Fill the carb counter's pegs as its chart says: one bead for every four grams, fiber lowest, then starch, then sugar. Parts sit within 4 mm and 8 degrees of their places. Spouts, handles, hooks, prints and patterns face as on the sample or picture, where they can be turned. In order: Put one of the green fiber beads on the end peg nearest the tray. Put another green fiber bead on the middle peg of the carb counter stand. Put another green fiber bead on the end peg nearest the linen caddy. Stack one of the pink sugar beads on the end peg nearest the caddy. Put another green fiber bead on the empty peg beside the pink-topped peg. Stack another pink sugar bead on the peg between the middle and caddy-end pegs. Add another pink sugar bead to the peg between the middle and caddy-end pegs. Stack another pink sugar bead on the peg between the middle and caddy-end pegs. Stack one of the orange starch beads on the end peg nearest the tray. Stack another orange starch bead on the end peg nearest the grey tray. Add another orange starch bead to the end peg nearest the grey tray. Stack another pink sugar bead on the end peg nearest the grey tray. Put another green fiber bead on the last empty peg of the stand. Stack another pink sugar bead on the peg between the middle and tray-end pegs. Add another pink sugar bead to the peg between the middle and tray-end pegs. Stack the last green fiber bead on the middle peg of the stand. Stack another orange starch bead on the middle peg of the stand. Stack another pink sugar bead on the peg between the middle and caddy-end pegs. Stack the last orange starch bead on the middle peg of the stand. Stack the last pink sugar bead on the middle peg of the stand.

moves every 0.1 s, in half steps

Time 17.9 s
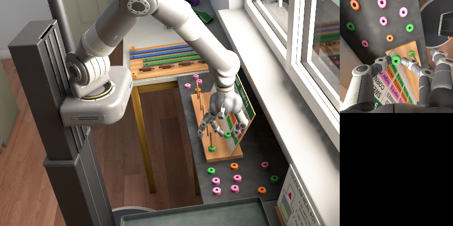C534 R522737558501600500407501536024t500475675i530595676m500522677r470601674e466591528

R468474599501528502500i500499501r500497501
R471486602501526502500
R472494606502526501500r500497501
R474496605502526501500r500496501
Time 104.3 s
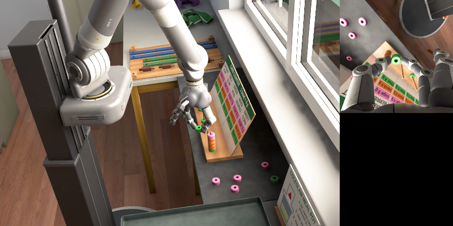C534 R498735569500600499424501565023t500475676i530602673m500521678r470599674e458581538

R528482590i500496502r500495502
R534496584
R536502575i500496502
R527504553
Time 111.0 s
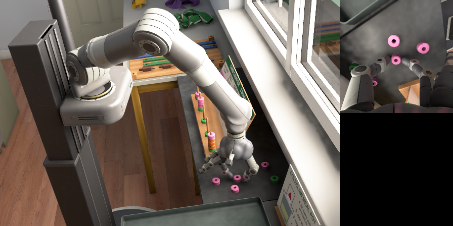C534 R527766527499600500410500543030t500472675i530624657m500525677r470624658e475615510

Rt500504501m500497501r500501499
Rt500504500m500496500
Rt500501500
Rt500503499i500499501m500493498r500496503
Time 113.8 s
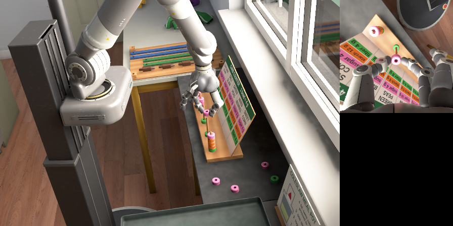C534 R506734589500600500424500565023t500475676i530594676m500521678r470596676e467585547

hold
R498508499
R498518499
R498522499
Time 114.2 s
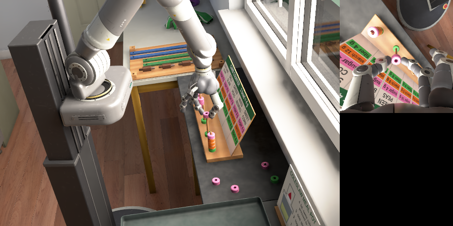C534 R506737589500600500424500565023t500475676i530594676m500521678r470596676e469586547

R500524500
R500530500
R500536500
R500544500
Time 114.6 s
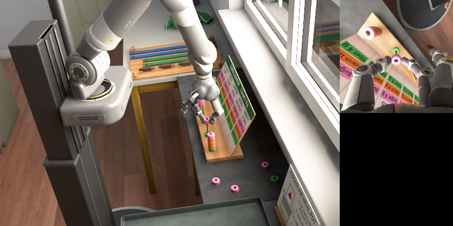C534 R506744589500600500424500565023t500475676i530594676m500521678r470596676e474589549

R500548500
R500546500
R500542500t500504499m500493498
R499532498t500501500m500498500
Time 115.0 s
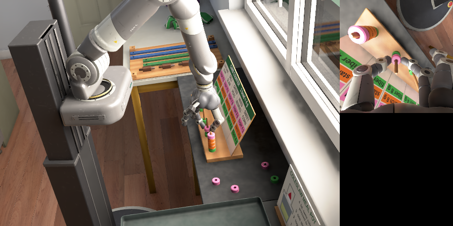C534 R506754589500600500424500565023t500475676i530594676m500521678r470596676e481596553

R499520498t500499500m500501500
R500508500t500498500m500502500
Rt500496500m500503500
Rt500495500m500504500
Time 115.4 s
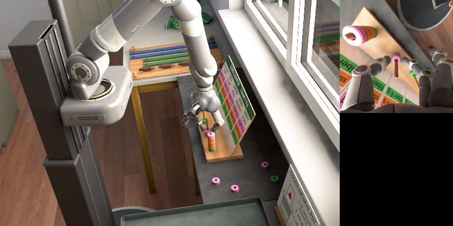C534 R506756589500600500424500565028t500472676i530594676m500524678r470596676e482597554

Rt500494500i500513493m500507500r500514492
Ri500522488r500517490
Rr500517490
Ri500514491r500516489
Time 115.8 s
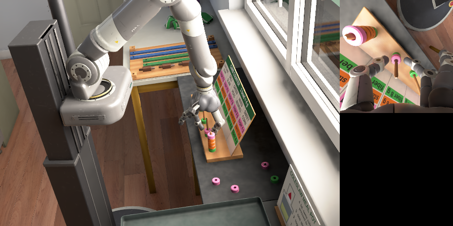C534 R506756589500600500424500565039t500468676i530614665m500530678r470612667e482597554

R497488497i500511492r500513490
R494472493i500509493r500510492
R487448483
R481428470
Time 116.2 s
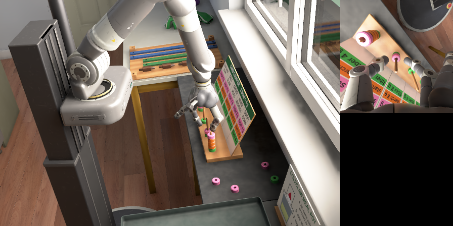C534 R504748586500600500424500565040t500467676i530623658m500531678r470624657e477592551

R478418452
R480422437i500501499
R496442420
R514466409
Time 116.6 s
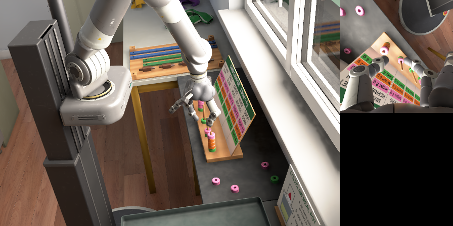C534 R502733571501600500424500565040t500467676i530624657m500531678r470624657e460581541

R528492401
R536512398
R539526402
R537536404
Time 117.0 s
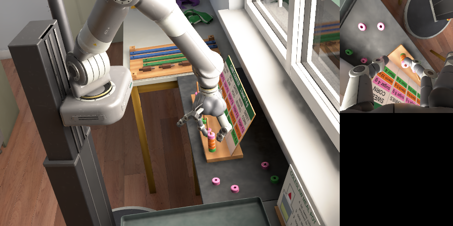C534 R510736549500600501424499565040t500467676i530625657m500531678r470624657e457585528

R536544407
R535548411
R536550413
R536552413
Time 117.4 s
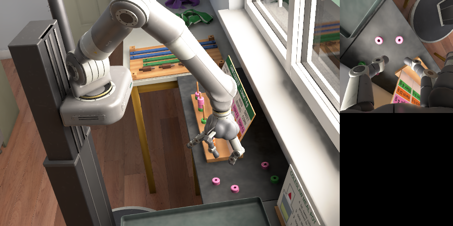C534 R517747530499600501424499565040t500467676i530625657m500531678r470624657e462596516

R533552418
R531550427
R523540450
R511528474
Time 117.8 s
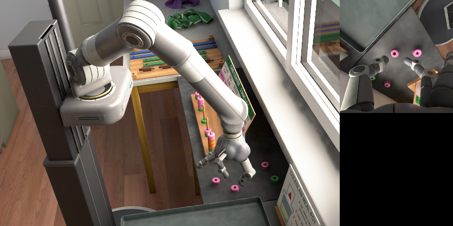C534 R523757516499600501424499565040t500467676i530625657m500531678r470624657e465607507

R503514489
R501504496
hold
R501500502
hold
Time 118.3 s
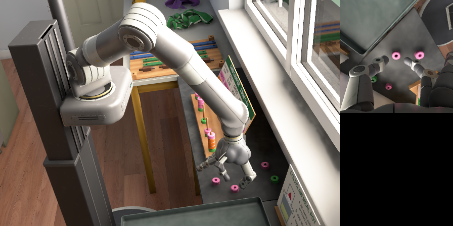C534 R523758515500600500424500565040t500467676i530625657m500531678r470624657e466609506

hold
R501514502
R501526502
R501530502e513522494
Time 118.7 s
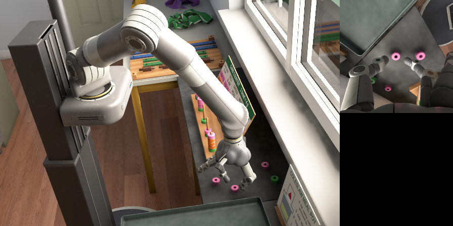C534 R523761515500600500424500565040t500467676i530625657m500531678r470624657e468611506

R500526500t500504500m500495500e510520493
R500518500t500510500m500494500
R502510499t500507500
R502504499t500505500m500494500
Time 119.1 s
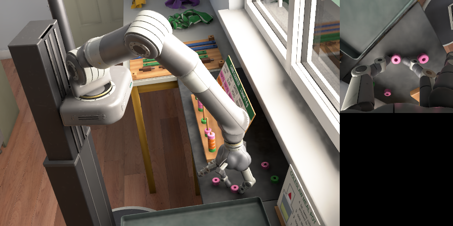C534 R523765515500600500424500565029t500474676i530625657m500526678r470624657e470614505

R500502500m500498500
Rt500503499i500498502m500494498r500499501
Rt500507498i500493506m500491497r500495504
Rr500491508
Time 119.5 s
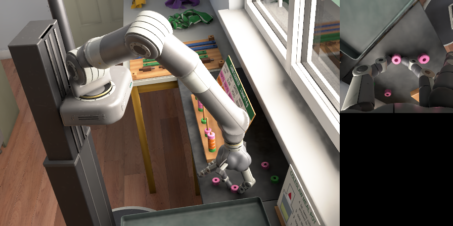C534 R524766515500600500424500565024t500475676i530623659m500522678r470623659e470614505

Ri500492506
R498498501i500492506r500492506
R497486505i500492506r500492506
R495472512i500492505r500492506
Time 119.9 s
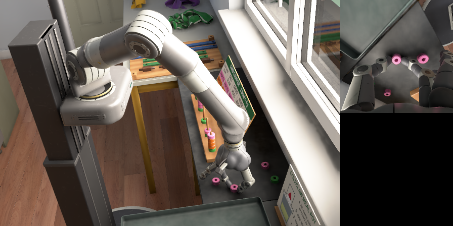C534 R523764516500600500424500565023t500476676i530613666m500522678r470613667e469613506

R488452530i500492505r500492505
R478438554i500492505r500496503
R474432570i500492505
R470434579i500492505r500498501
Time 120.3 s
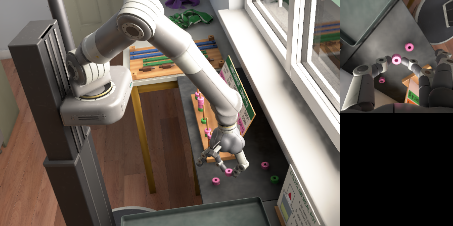C534 R519752526501600500424501565023t500476676i530604672m500522678r470607671e465601512

R472438583i500494503r500501499
R475440588501500502500
R478444591
R481448593i500498501r500505497
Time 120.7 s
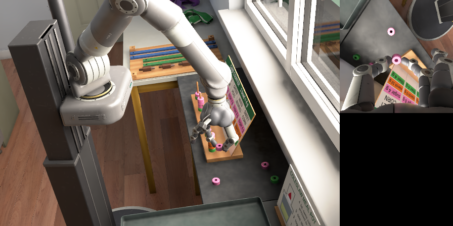C534 R514739545500600499424501565023t500476676i530598675m500522678r470603673e460589524

R482458597
R483468601
R484482604
R484496604
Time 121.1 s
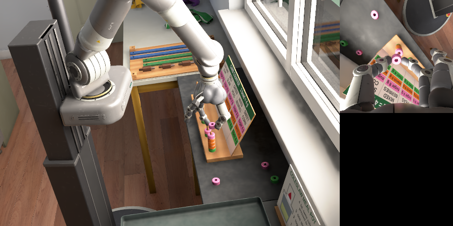C534 R510731567500600499424500565023t500476676i530596676m500522678r470607671e460583536

R485508600
R486514591e532512541
R489514565e527512528
R494510539e518508518
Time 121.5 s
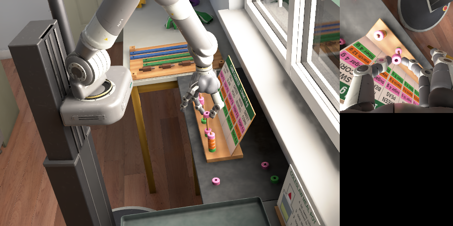C534 R507734586500600499424500565023t500476676i530596676m500522678r470608671e466584546

R499504517e509504508
Re502502501
R501500502
hold
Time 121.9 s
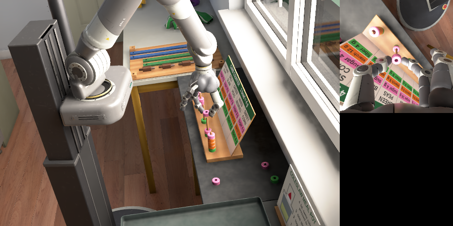C534 R506734589500600500424500565023t500476676i530596676m500522678r470608671e467585547

R500500500
hold
hold
R500508500
R501516502
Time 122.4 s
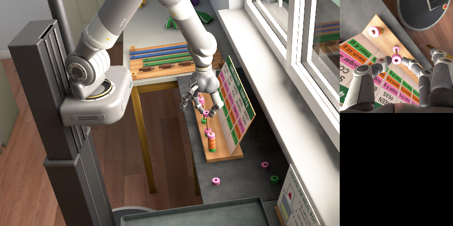C534 R506736589500600500424500565023t500476676i530596676m500522678r470608671e468585547

R501522502
R500524500
R500530500
R500538500
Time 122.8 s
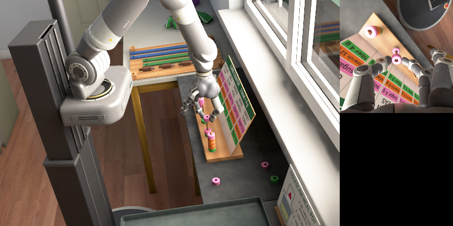C534 R507742589500600500424500565023t500476676i530596676m500522678r470608671e472588549

R500546500
R500546500t500504499i500499500m500494499
R500538500t500501500i500499500m500498500
R500526500t500499500i500501500m500501500
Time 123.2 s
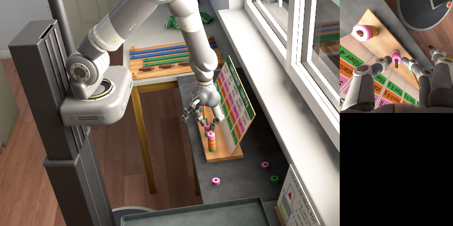C534 R507751589500600500424500565024t500476676i530595676m500523678r470608671e479594552

R500512500t500498500i500501500m500502500
R498504501t500496500m500503500
Rt500495500m500504500
Rt500493500i500514492m500506500r500508494
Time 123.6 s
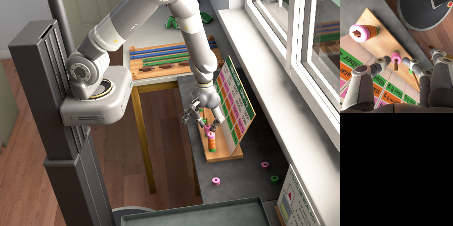C534 R506752589500600500424500565031t500472676i530597676m500526678r470608671e480595553

Ri500516490r500507495
Ri500516490r500513490
R500498500i500515489
R499488496i500513490r500507495
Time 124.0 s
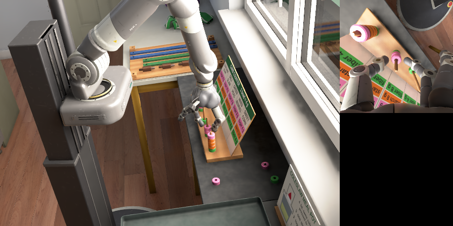C534 R506752589500600500424500565040t500467676i530616664m500530678r470619662e480595553

R496474493i500510492r500505496
R486452481i500506495r500505495
R478432465
R478432450
